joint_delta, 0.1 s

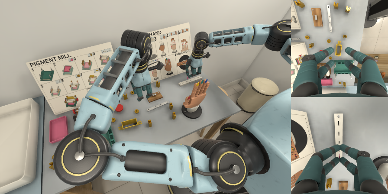R joints 98 23 -109 78 -80 76 53, 540 -104 73, 1 0 -100, -100 2 -1, 0, tips 18 -5 131, 19 8 131, -19 8 131, -19 -7 131. L joints 118 69 -99 116 -73 101 -134, 405 278 237, -1 -1 -100, -100 4 0, 25, tips 18 21 131, 19 -21 131, -19 -21 131, -19 21 131. Torso joints 667. Base. Camera 60 401 676, 57 -23 -79, -41 -91 -3

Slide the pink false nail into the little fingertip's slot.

R553532520595516534559501t500502499i500496498m500496499r500505499 L500501500501500500500499t500500500i500500500m500500500r500500500 B500500500
